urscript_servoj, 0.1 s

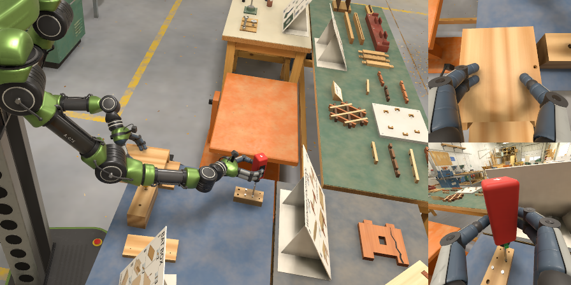R joints -6 30 48 95 -41 -6, 834 -63 978, 98 12 -14, 12 -99 -1, 36, tips 0 -23 143, 12 29 147, -12 30 148. L joints -4 -32 125 46 -73 54, 370 113 881, 61 -13 -78, -30 -95 -7, 70, tips 0 44 146, 12 -43 147, -12 -43 147. Torso joints 677. Base. Camera 454 -1262 2108, 13 76 -64, 99 -9 9
servoj([-0.1119, 0.5223, 0.8456, 1.6503, -0.7092, -0.0975]) # right
rq_move(183) # right
set_thumb([0.000, -0.023, 0.143]) # right
set_index([0.012, 0.029, 0.147]) # right
set_middle([-0.012, 0.030, 0.148]) # right
servoj([-0.0614, -0.5613, 2.1802, 0.8099, -1.2803, 0.9476]) # left
rq_move(114) # left
set_thumb([0.000, 0.044, 0.146]) # left
set_index([0.012, -0.043, 0.147]) # left
set_middle([-0.012, -0.043, 0.147]) # left
set_torso([0.677])
set_base([0.000, 0.000, 0.0000])

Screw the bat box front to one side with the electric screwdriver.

servoj([-0.1123, 0.5252, 0.8361, 1.6498, -0.7087, -0.0969]) # right
rq_move(212) # right
set_thumb([0.000, 0.007, 0.129]) # right
set_index([0.012, -0.001, 0.137]) # right
set_middle([-0.012, -0.001, 0.136]) # right
servoj([-0.0686, -0.5537, 2.1566, 0.7993, -1.2688, 0.9473]) # left
rq_move(144) # left
set_thumb([0.000, 0.041, 0.146]) # left
set_middle([-0.012, -0.038, 0.147]) # left
set_torso([0.676])
set_base([0.000, 0.000, -0.0001])
